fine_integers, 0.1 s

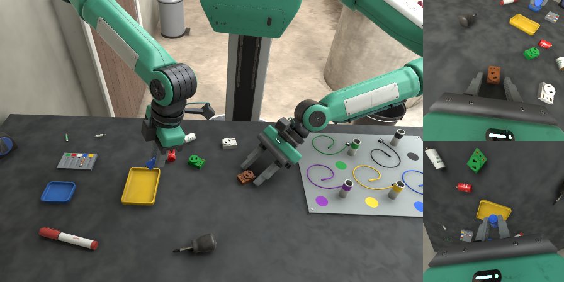R 683 -129 100, 10 -23 -97, 77 63 -7, 20. L 608 94 16, 50 -59 -63, -76 -65 0, 50. Camera 1131 94 643, -69 -14 -71, -21 98 1
68260,-12941,10007,12440,26636,-2544,1961,60772,9385,1581,23195,-10755,11002,4984

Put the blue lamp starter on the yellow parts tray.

69542,-15322,7635,12396,24767,-3128,0,60245,10130,3625,23202,-10759,11018,4984
